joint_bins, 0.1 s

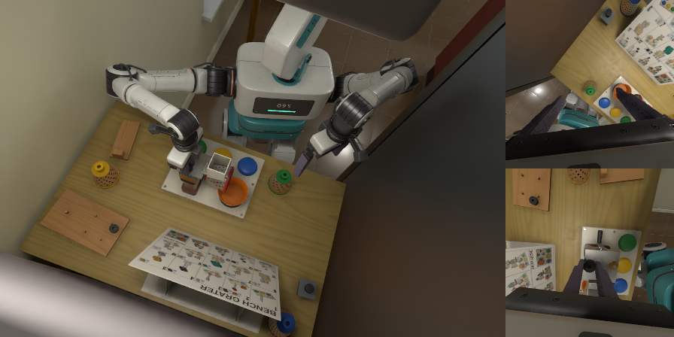R joints 136 63 -104 109 -61 109 -18, 364 -314 206, 0 -1 -100, -91 41 0, 28. L joints 151 8 -117 63 -30 107 -101, 400 60 359, 0 0 -100, 50 -87 0, 128. Torso joints 329. Base. Camera 790 -242 1171, -40 13 -91, 2 99 13

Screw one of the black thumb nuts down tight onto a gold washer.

130 128 126 128 129 127 167 40 128 128 128 128 128 128 128 255 128 128 128 128
